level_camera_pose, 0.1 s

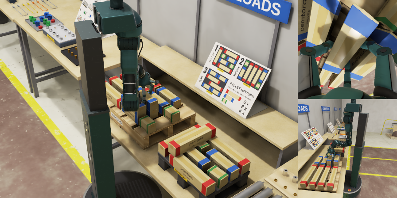R -43 1300 1939, 0 100 0, -82 0 -58, 76, tips 0 -49 153, 40 23 152, -38 22 153. Base. Camera 1520, 0 56 83, 100 1 0
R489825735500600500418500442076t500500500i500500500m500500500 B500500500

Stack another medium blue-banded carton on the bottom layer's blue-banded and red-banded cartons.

R489825735500600500418500442038t500520496i479488494m520488493
